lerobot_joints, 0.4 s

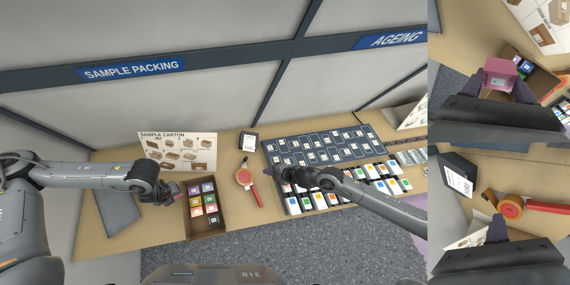R joints 37 75 -79 116 -28 -13 -6, 372 -276 983, 30 41 -86, -82 -34 -45, 0. L joints 74 47 -103 138 -79 -26 32, 252 183 1056, 0 -4 -100, 53 -84 3, 63. Torso joints 623. Base. Head 0 67. Camera 218 0 1732, 39 0 -92, 0 -100 0
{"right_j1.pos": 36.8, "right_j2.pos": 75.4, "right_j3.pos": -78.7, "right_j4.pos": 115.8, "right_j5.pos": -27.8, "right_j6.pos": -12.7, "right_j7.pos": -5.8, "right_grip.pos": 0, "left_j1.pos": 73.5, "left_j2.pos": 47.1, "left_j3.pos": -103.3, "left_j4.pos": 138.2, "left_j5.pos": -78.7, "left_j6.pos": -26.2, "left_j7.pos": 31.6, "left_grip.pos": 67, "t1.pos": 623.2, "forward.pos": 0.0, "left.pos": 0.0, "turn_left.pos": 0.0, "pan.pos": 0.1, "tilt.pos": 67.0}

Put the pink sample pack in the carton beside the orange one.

{"right_j1.pos": 36.7, "right_j2.pos": 75.2, "right_j3.pos": -78.8, "right_j4.pos": 115.7, "right_j5.pos": -27.7, "right_j6.pos": -12.7, "right_j7.pos": -5.8, "right_grip.pos": 0, "left_j1.pos": 83.7, "left_j2.pos": 18.0, "left_j3.pos": -114.7, "left_j4.pos": 132.4, "left_j5.pos": -73.6, "left_j6.pos": -22.3, "left_j7.pos": 35.8, "left_grip.pos": 60, "t1.pos": 623.7, "forward.pos": -0.1, "left.pos": -0.1, "turn_left.pos": 0.0, "pan.pos": 0.0, "tilt.pos": 67.0}
